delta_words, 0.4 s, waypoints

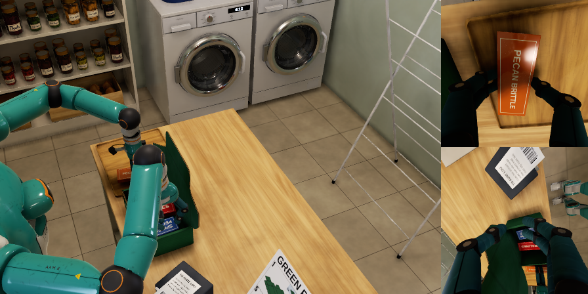R -135 969 822, 13 99 5, -98 13 -14, 25, tips 0 -22 145, 12 21 146, -12 20 146. L -293 1158 1210, 0 100 0, -25 0 97, 50, tips 0 34 145, 12 -33 146, -12 -33 146. Base. Camera 2044, 0 65 76, 100 0 0

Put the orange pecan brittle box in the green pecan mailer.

R near 1 open 1t500500500i500500500m500500500 L up 30 close 15t500477493i500517496m500517496 B500500500
